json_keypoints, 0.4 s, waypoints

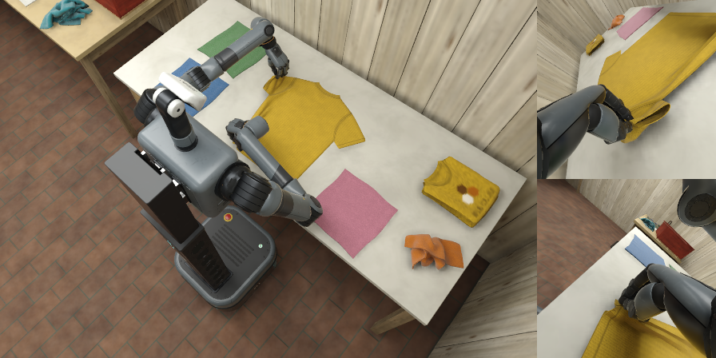R 311 125 831, 0 9 -100, 0 100 9, 0, tips 15 50 119, 24 52 124, 6 58 125, -13 50 121. L 655 204 867, 0 7 -100, -2 100 7, 0, tips 17 -45 121, 24 -56 125, 6 -56 124, -13 -50 121. Base. Camera -203 -606 2230, 30 32 -90, 67 -74 -4
{"right": {"points": [311.0, 114.4, 950.5, 310.9, 115.0, 830.1, 310.8, 134.9, 831.9], "thumb": [14.9, 50.2, 118.7], "index": [23.9, 51.7, 123.8], "middle": [5.6, 58.1, 124.6], "ring": [-12.8, 50.0, 121.2]}, "left": {"points": [654.7, 196.2, 986.7, 654.6, 214.3, 867.6, 655.0, 194.4, 866.3], "thumb": [16.5, -44.8, 120.9], "index": [24.3, -56.1, 125.0], "middle": [5.6, -56.1, 124.3], "ring": [-12.8, -50.2, 121.1]}, "base": [0.0, 0.0, 0.000]}

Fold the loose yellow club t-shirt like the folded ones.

{"right": {"points": [311.1, 96.3, 960.1, 311.0, 104.8, 840.0, 310.9, 124.6, 843.1], "thumb": [21.2, 71.3, 106.5], "index": [22.0, 32.8, 114.0], "middle": [5.6, 45.2, 118.6], "ring": [-13.0, 49.5, 121.0]}, "left": {"points": [656.2, 158.7, 1015.0, 655.4, 181.7, 896.9, 655.8, 161.8, 894.7], "thumb": [21.5, -73.6, 104.7], "index": [22.3, -33.9, 114.5], "middle": [5.6, -45.1, 119.1], "ring": [-12.8, -49.2, 121.1]}, "base": [0.3, 0.0, 0.000]}
